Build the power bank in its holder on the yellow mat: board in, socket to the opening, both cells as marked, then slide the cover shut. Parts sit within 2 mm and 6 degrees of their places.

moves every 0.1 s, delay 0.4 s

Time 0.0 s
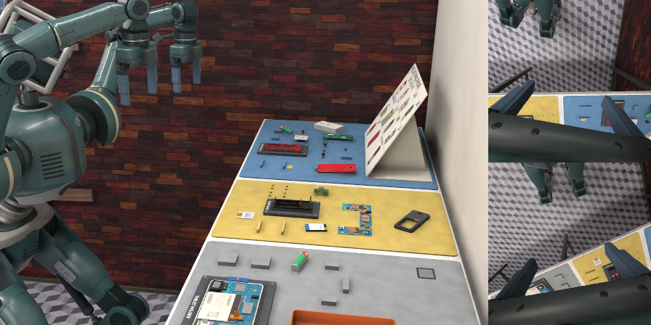C521 R438600624500600500540500592110e377567585 L458613705500600500539500592110e404580753

hold
B501501500
B504504500
B508509501
B512513501
B516517502
B519521502
B522525502
B525528503
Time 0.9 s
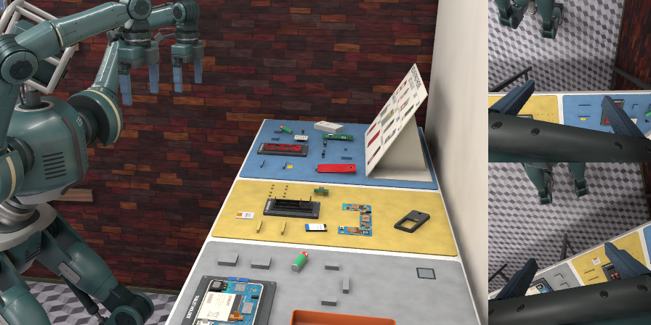C521 R440600624500600500540500592110e379567586 L460613706500600500539500592110e406580754

B528531503
B531534503
B533536503
B534537504
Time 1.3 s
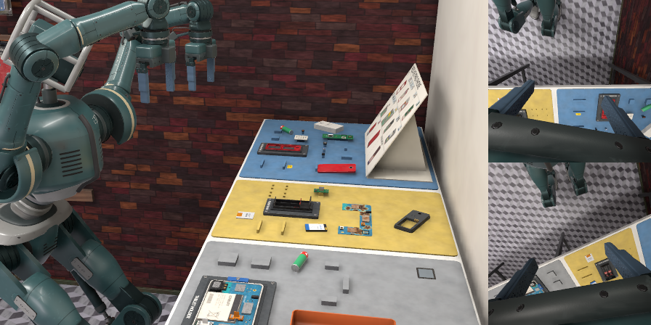C521 R450600630500600500539500592110e389567591 L470613711500600500539500592110e416580759

B535538504
B535539504
B535540503
B535540503
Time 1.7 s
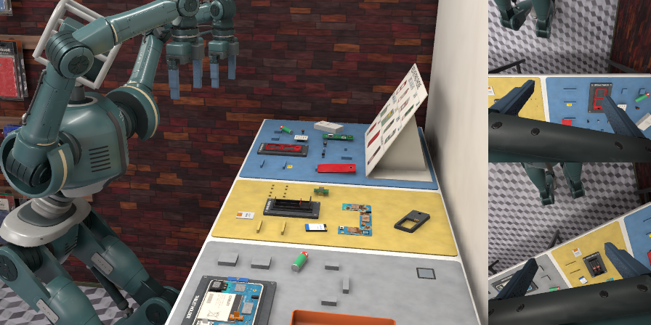C521 R468600638500600500539500592110e407567599 L487613720500600500538500593110e432580767

B535538504
B534537504
B532535503
B529533503
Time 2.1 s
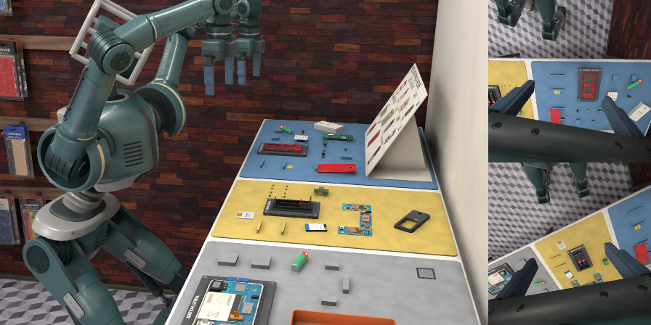C521 R488600649500600500537500593110e428567609 L506613731500600500537500593110e451580777

B527530503
B525527503
B522524502
B518520502
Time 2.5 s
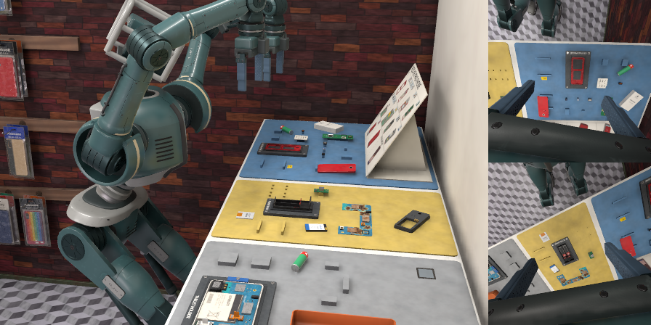C521 R508600659500600500537500593110e448567618 L525613741500600500536500593110e469580787

B514516501
B511512501
B507508501
hold
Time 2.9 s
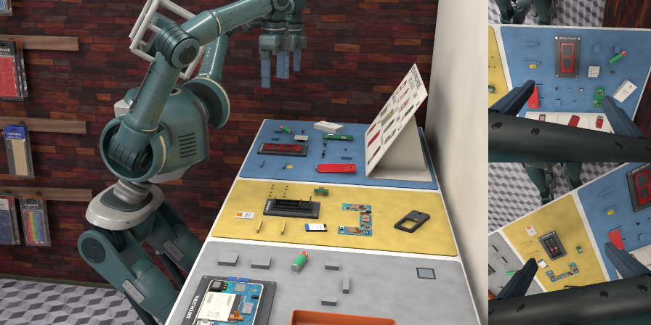C521 R522600667500600500536500593110e463567626 L539613749500600500535500594110e482580795

hold
hold
hold
hold
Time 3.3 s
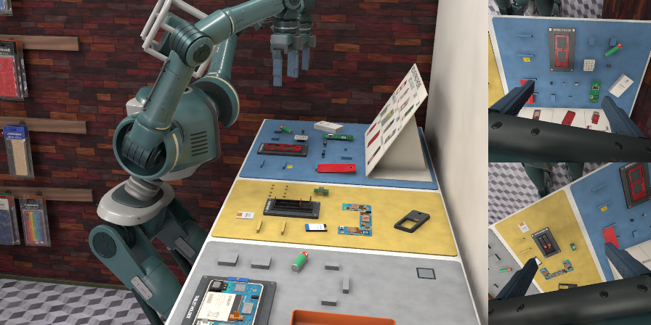C521 R529600671500600500535500593110e469567629 L545613753499600500535500594110e489580798

hold
hold
R506515497500510500460
R513532494500520500460
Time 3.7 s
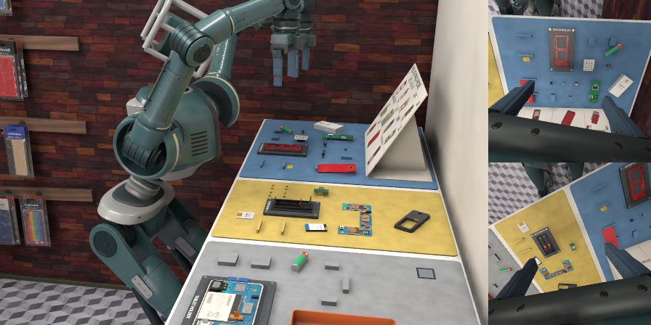C521 R529600671500600500535500594110e469567629 L545613753500600500535500594110e489580798

R520547490500530500460
R524555488500536500460e513509491
R525559488500538500460e520514488
R525560488500539500468e522515490
R525560488500539500500e521514497
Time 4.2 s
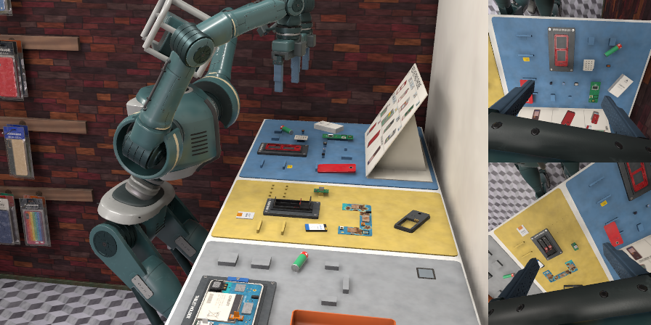C521 R531606670500600500548500588100e470568628 L545613753500600500535500594110e489580798

R525560488500539499500e523518498
R525558488500538499500e526524493
R523554489500535500500e527527490
R516544492500525500500e522524491
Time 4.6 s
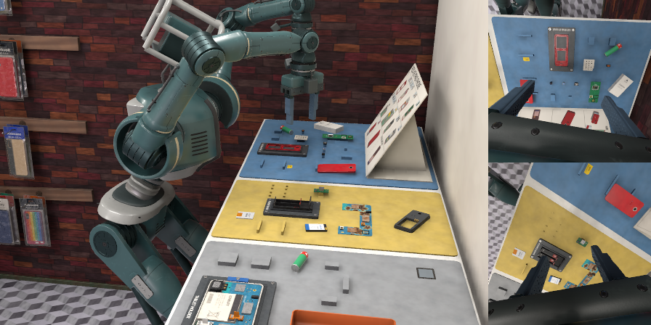C521 R541630665500600500586500551064e478573624 L545613753500600500535500594110e489579798

R510533496500515499500e514516495
R504518498500507499500
hold
hold
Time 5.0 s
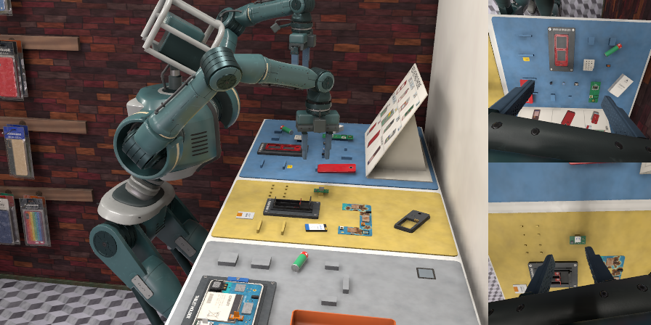C521 R551655660499600500600501499050e488582622 L545613753500600500535500594110e489580798

hold
hold
R502514498500501500469
R503527496e510517491
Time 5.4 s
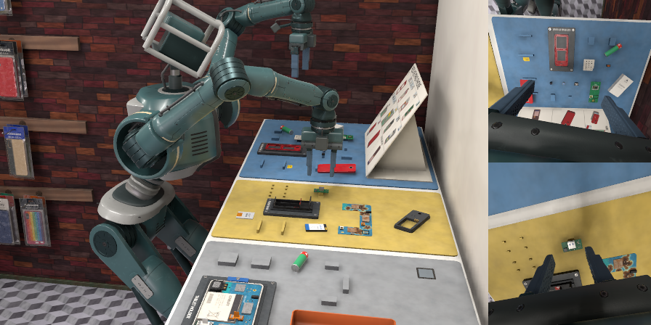C521 R554664659500600500599500485050e492586621 L545613753500600500535500594110e489579798

R502530496e511519490
R501522498
R500511500
R501504500
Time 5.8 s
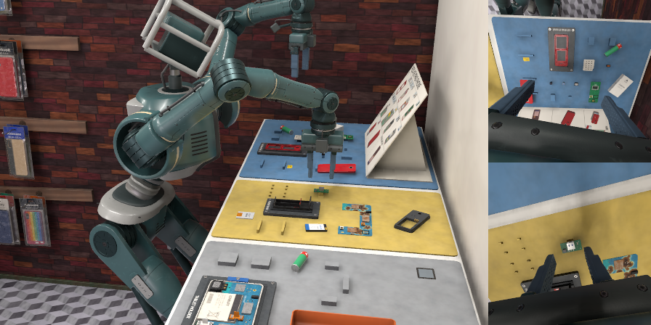C521 R554667658500600500599500484043e493587621 L545613753500600500535500594110e489579798

hold
hold
R500501500
R500499500500500500490
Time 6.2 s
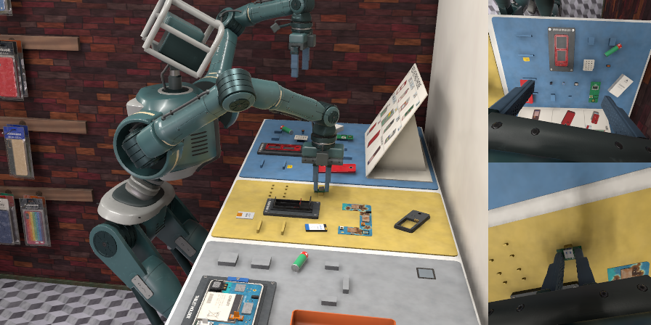C521 R555674657500600500599500484019e496592618 L545613753500600500535500594110e489580798

hold
hold
R501499500500500500495
hold
R500500500500500500495
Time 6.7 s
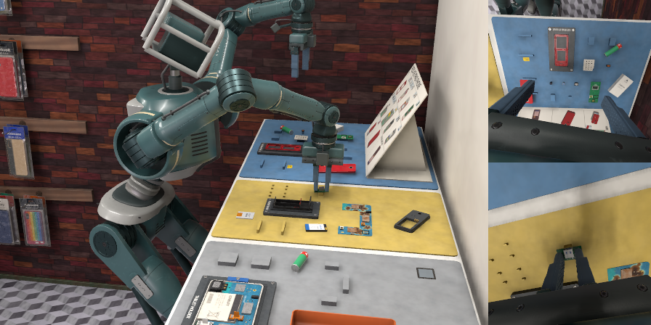C521 R555674657500600500599500484015e496593618 L545613753500600500535500594110e489580798

hold
R500500500
hold
R500499500
R500495500
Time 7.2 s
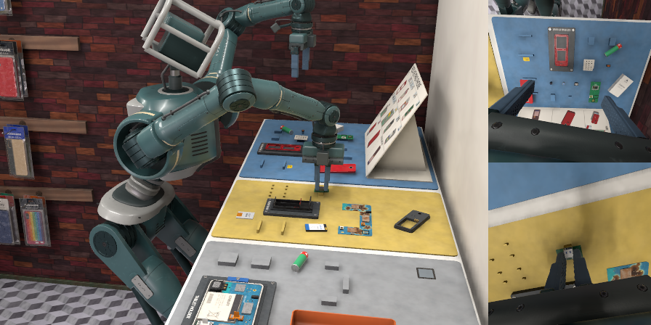C521 R555674657500600500599500484013e496593618 L545613753500600500535500594110e489580798

R500489500
R499479499500503500500
R498471496500506500500
R495472492500514501500
R491479486500524501500
R487489480501535501500e485490485
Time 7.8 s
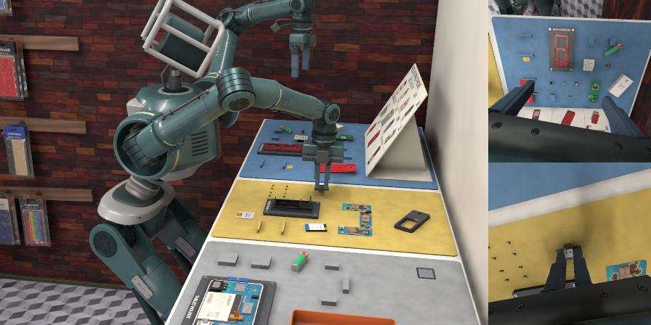C521 R555672657500600500599500484013e495592618 L545613753500600500535500594110e489580798

R484495476501542502500e485497475
R483499474502545502500e485502470
R483501474502546502500e482501472
R483500474502547501500e481501473
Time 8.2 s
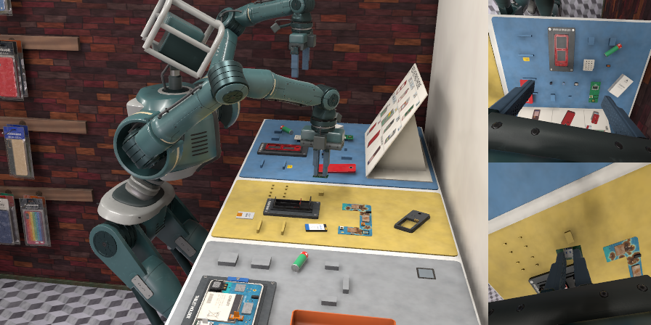C521 R553661654499600500593501464013e491587616 L545613753500600500535500594110e489580798

R484500474501546501500e480504471
R486500476501542501500e482507472
R488501480501536501500e484507477
R492506487501525500500e489506485
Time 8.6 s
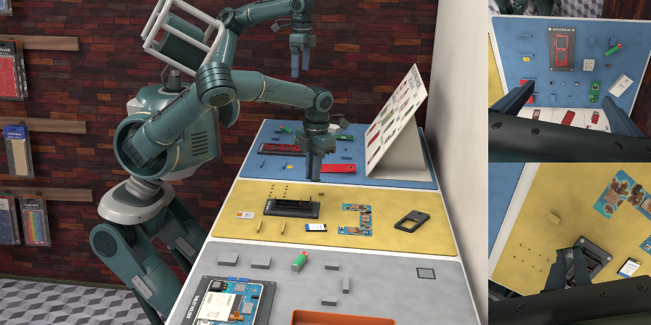C521 R546660643498600504554504416013e484586605 L545613753500600500535500594110e489580798

R495510493501514500500e495506491
R498508497e499504495
R500503499500501500500e501501498
Re501500500
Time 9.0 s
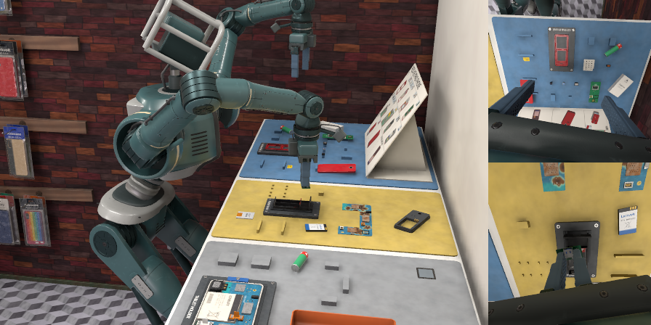C521 R540660633500600506496506400013e476588594 L545613753500600500535500594110e489579798

hold
R500501500
R502509500
R504517500
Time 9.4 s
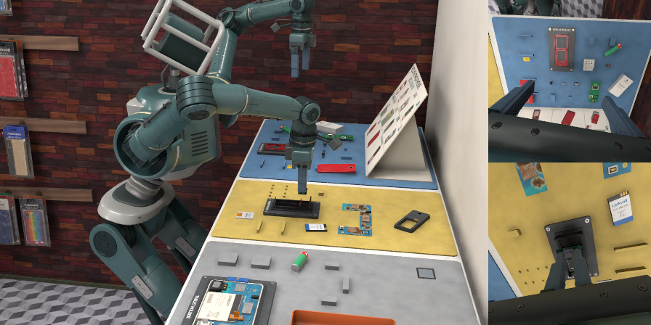C521 R539663631501600507484507402013e475590591 L545613753500600500535500594110e489579798

R504516500
R503509500
R503505499
R503504499
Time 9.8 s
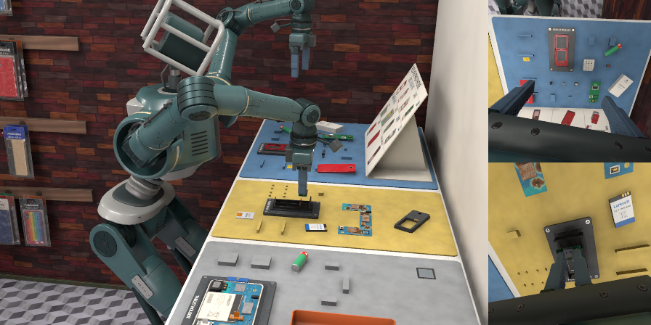C521 R539666631501600507484507402013e475590591 L545613753500600500535500594110e489579798

R502505499
R500506500e502506496
R500506500e502509494
R500505499e501508495
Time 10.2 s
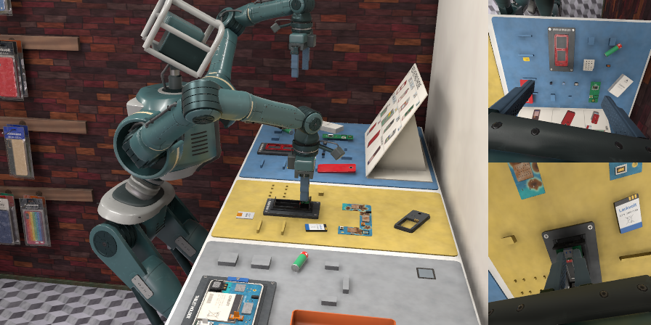C521 R541669631501600507484507402013e478592591 L545613753500600500535500594110e489579798

R500503498e500504497
R500504497498501500500e501502499
R500505498495501501500e504498505
R500506499493500501500
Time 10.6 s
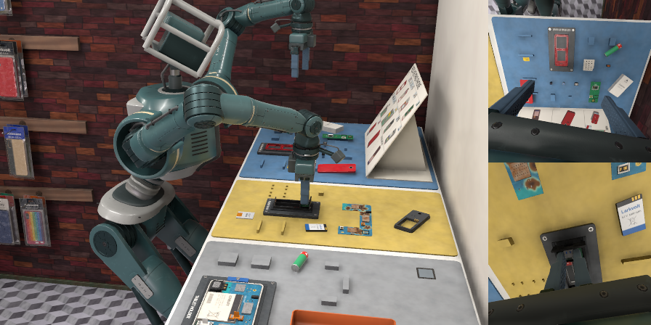C521 R541671631501600507484507402013e478594590 L545613753500600500535500594110e489579798

hold
hold
hold
R500497500
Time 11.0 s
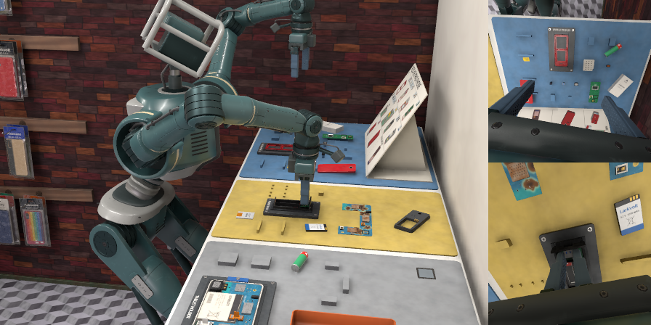C521 R541672631501600503483503401013e479595590 L545613753500600500535500594110e489579798

R500489500
R498485501503500499500
R497488502507500499500
R497494501
R499498500502500500500
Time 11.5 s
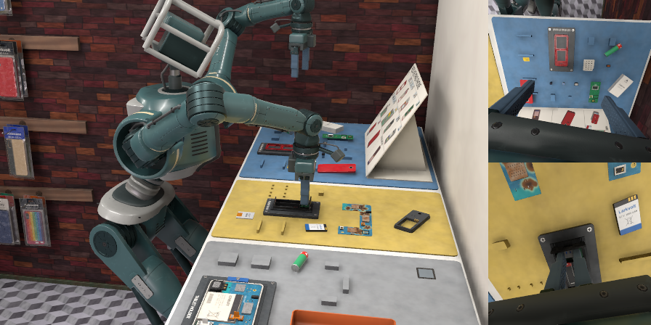C521 R541672631500600500484501401013e480594592 L545613753500600500535500594110e489580798

hold
hold
R501504499
R502508498
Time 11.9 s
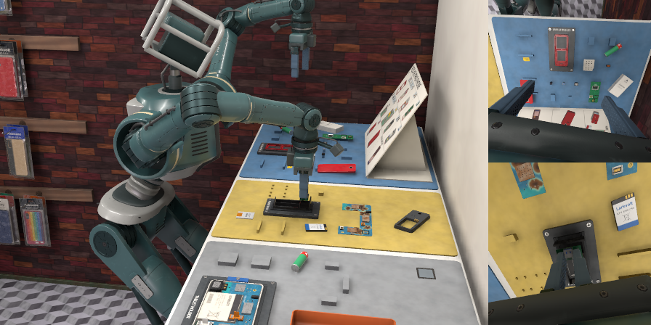C521 R540667631501600507484507402013e477594589 L545613753500600500535500594110e489580798

R503508499
R503505499
R502505500
R500507500
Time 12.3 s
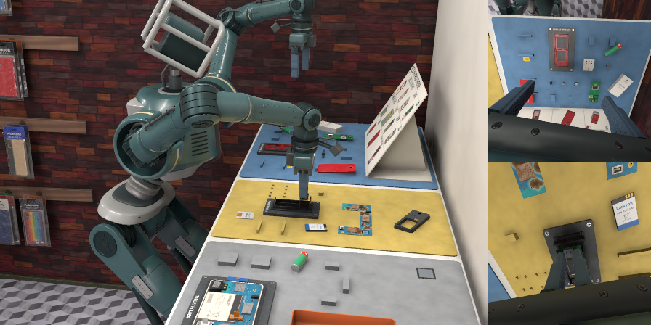C521 R540667631501600507484507402013e477594589 L545613753500600500535500594110e489580798

R499507500
R499505499
R500503498
R500501498499500500500
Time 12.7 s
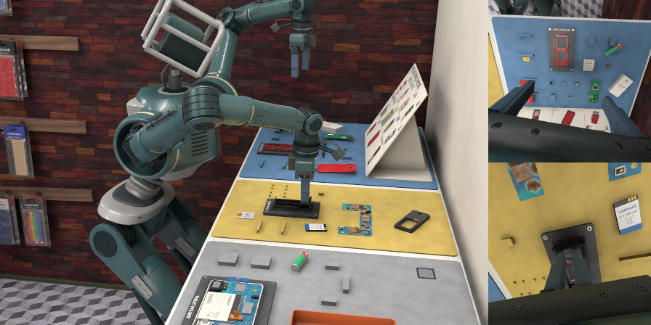C521 R541670631501600507484507402013e478595589 L545613753500600500535500594110e489580798

R500501499496500501500
R500502499493500501500
R500502499
hold
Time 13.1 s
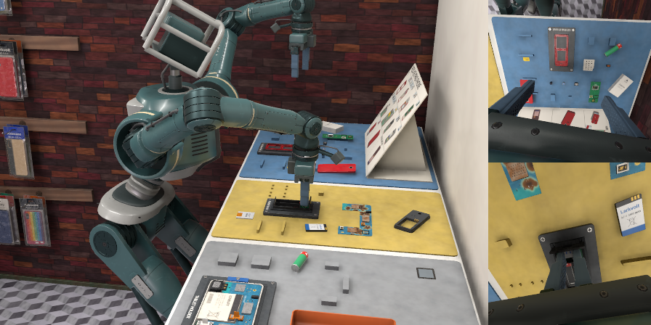C521 R541672631501600507484507402013e478596589 L545613753500600500535500594110e489580798

hold
R500501499499500500510
R500501499499500500508
hold
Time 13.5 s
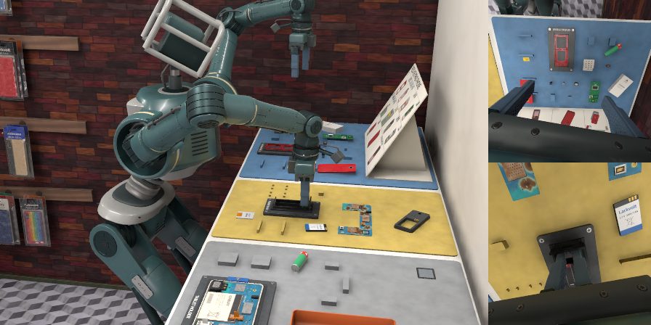C521 R541673631501600501484501401013e480595591 L545613753500600500535500594110e489580798

hold
R499497500
R499491500500500501500
R500482499
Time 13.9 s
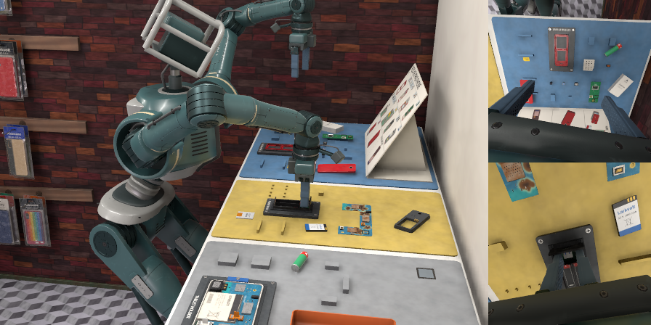C521 R541673630501600500483500401021e480595591 L545613753500600500535500594110e489580798

R500474496
R498471487500501500540e486490497
R496475474500503500540e482493491
R495483460500504500540e478500484
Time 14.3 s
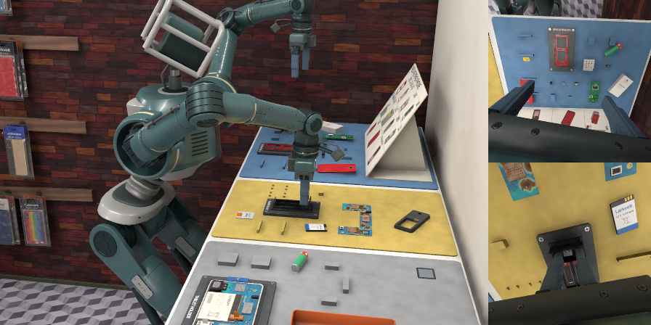C521 R540671630500600500483500401021e480594591 L545613753500600500535500594110e489580798

R494492448500505500540e477514474
R492498441500506500540
R492501438500506500537e478521473
R492501439500506500500e480522477
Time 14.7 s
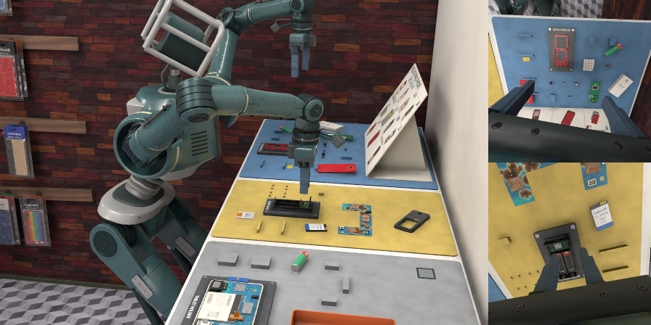C521 R540660623500600500481500402038e475591590 L545613753500600500535500594110e489579798

R492500439500506500500
R492500439500506500500
R492500440500506500500
R493503445499505500500
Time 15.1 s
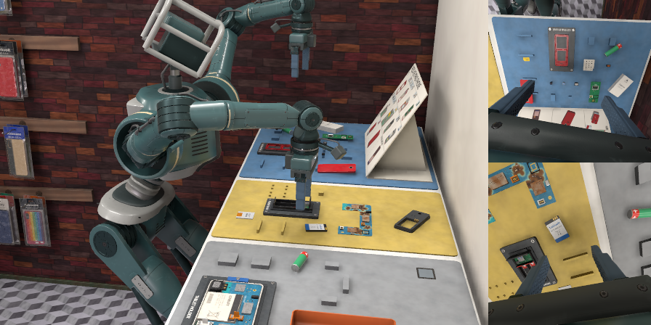C521 R537658598500600500473500404074e465598579 L545613753500600500535500594110e489579798

R494507454499504500500e496514492
R496513468499503500500e499514493
R498520482500502500500
R500518493
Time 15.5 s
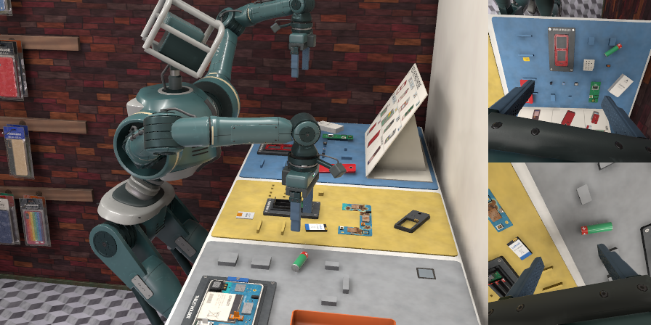C521 R534659573500600501465501406088e458605572 L545613753500600500535500594110e489580798

R500510498
hold
R500500500
hold
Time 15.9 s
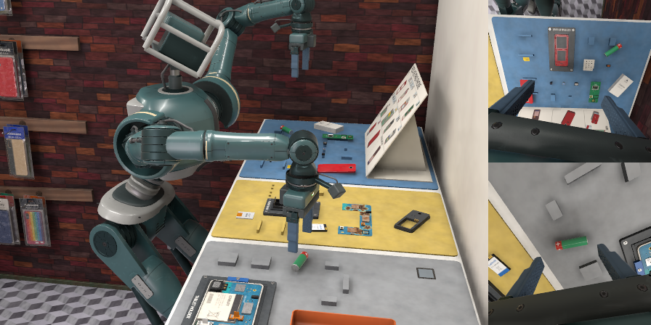C521 R532665561500600501461501408088e457610570 L545613753500600500535500594110e489579798

R500506500500501500488
R500516500499502500500
R500522499
R500519499500501500500
R500513500
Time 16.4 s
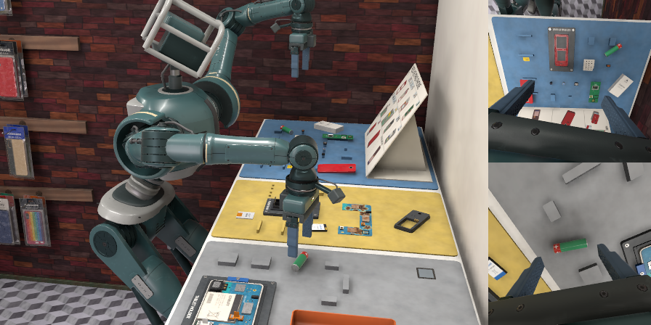C521 R532666560500600500461500408088e457611569 L545613753500600500535500594110e489580798

hold
hold
hold
R499500500500500500497
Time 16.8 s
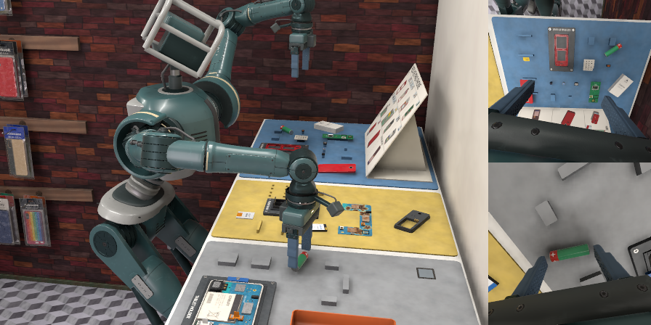C521 R532674560500600500459500409076e457614568 L545613753500600500535500594110e489580798

hold
R500500500500500500479
hold
hold
hold
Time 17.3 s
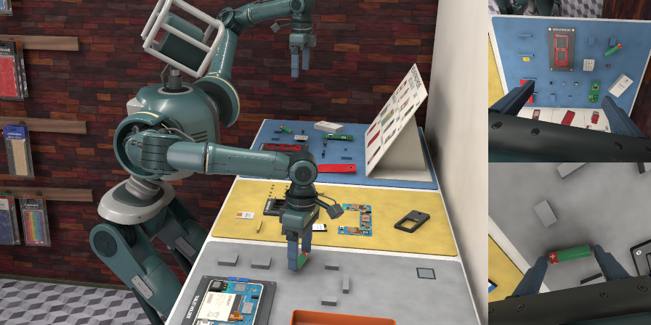C521 R532675560500600500459500409074e457614568 L545613753500600500535500594110e489580798

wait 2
R500495500 L504513510500500500478
R500489500 L508527521
R500477503500501500500 L513540532
R500469506500503500500 L515546537
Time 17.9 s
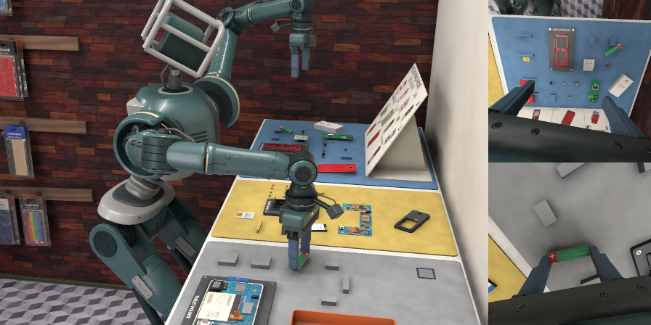C521 R532675560500600500459500409064e457614568 L545613753500600500535500594110e489580798

R500467516500508500500 L516551540e503538527
R499472528501515500500 L516551540e501538524
R498482543502523499500e495485505 L515550540e498535520
R498492555502529499500 L512547538500497499500e494527515
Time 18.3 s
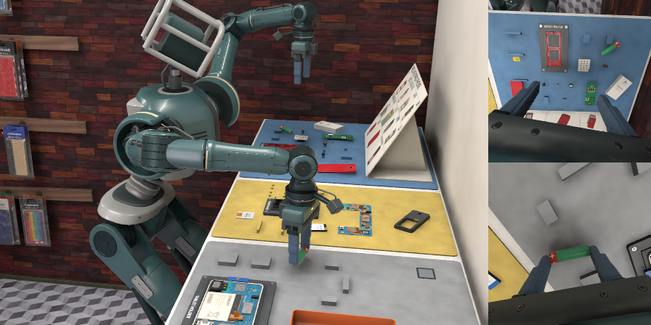C521 R532670561500600500459500409064e457613569 L548623761500600500534500594089e490587805

R498498561502533499500 L502539534500489499500
R498500563502534498500 L491530529501479500500
R497500563502534497500 L478520524501467500500
R497500563502535497500 L469513520501460500500
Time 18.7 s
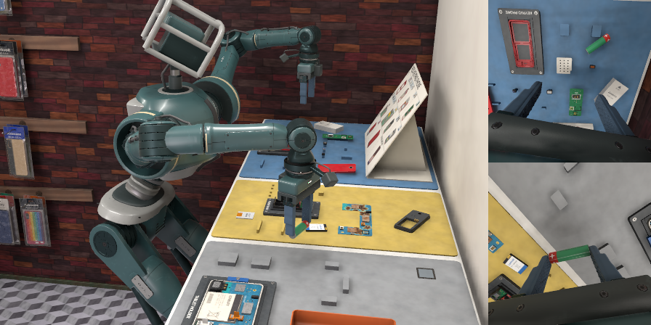C521 R532659572501600501441502419064e455607570 L554644778500600500534500594088e491603815

R497500563501535498500e513477518 L466509517500460500500
R498500561501534498500e517474523 L471510514500465500500
R499503552501529498500e517478523 L481515509500476500500
R499507541501524498500 L490519504500487500500
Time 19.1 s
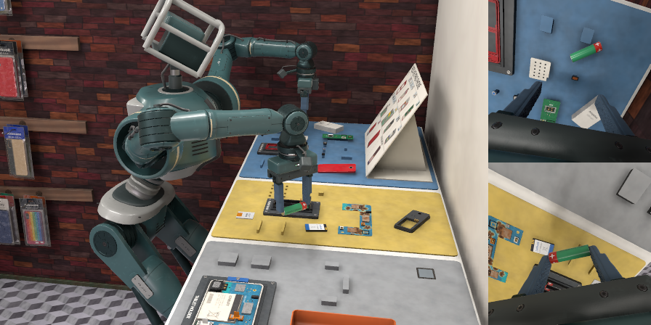C521 R530659598505600502410505456064e456601573 L551658791500600500506500600088e481604817

R499515526501516499500 L496514501500495501500
R500520514501508499500
R500515505 L500500500500500500500
R500506501500501500500
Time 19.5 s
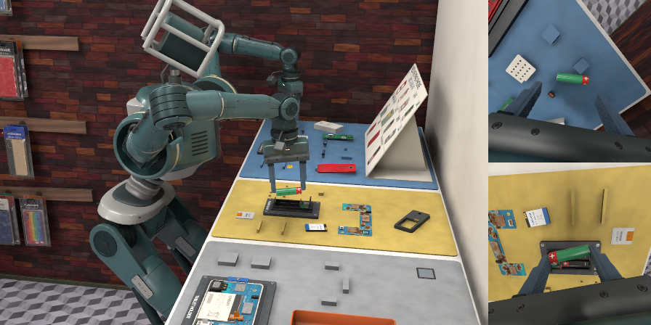C521 R529659623509600499400509501064e462591582 L539663796501600500458500591088e467598814

hold
hold
hold
hold
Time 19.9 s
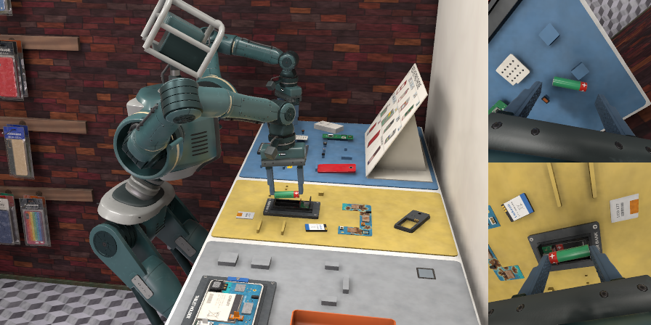C521 R529666630510599499402510516064e467590585 L538666797500600500454500589088e467598814

R501504500 L500510500500499500488
R502508500 L499520500500498500500
R501508501500499500500 L499522500
R499506501 L500516500500499500495
R498506500501500503500 L500508500
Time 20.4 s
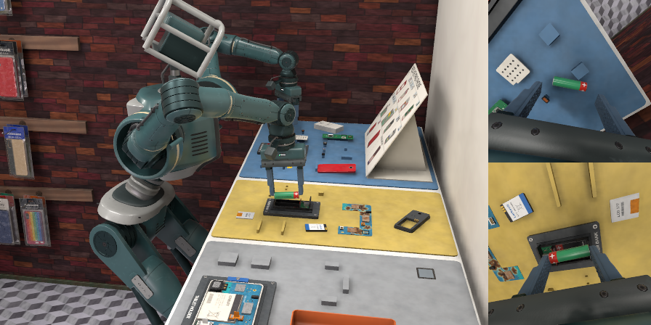C521 R529666630510599498402510517064e467590585 L538666797500600500454500589088e467598814

R500506500501500506500 L500503499500500500480
R501506500501500507500
R501505500501500506500 L500500500
R501505500
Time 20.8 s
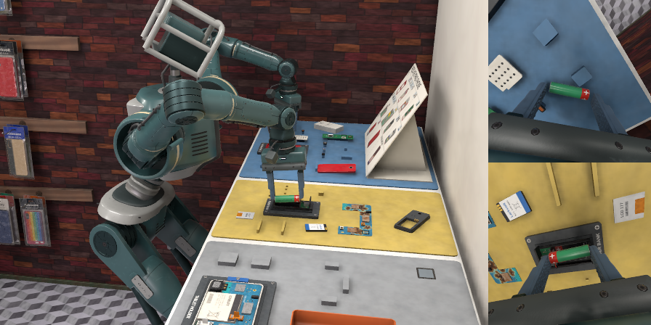C521 R529669631510599498402510516064e468591585 L538674797500600500452500588073e468599815

hold
hold
hold
R500503500500500501510
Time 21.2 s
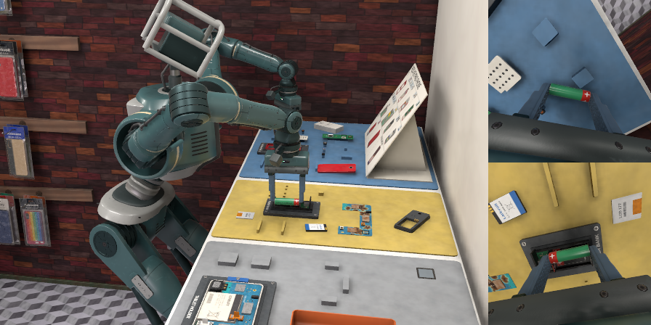C521 R529670630501600500401501516064e471593586 L538674797500600500452500588064e468599815

R500503500500500501506
hold
hold
R500496500
R500490499
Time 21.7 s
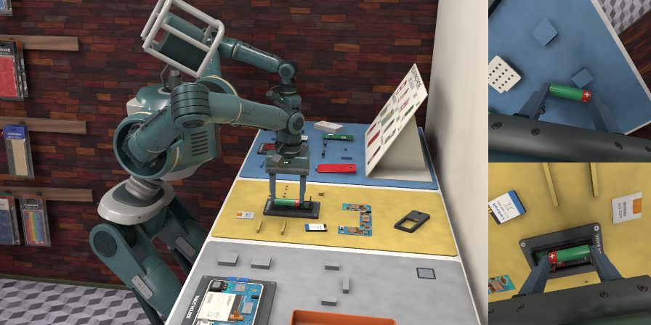C521 R529671630500600500401500516067e472593586 L538674797500600500452500588064e468600815

R500488499
R500493500
R500498500
hold
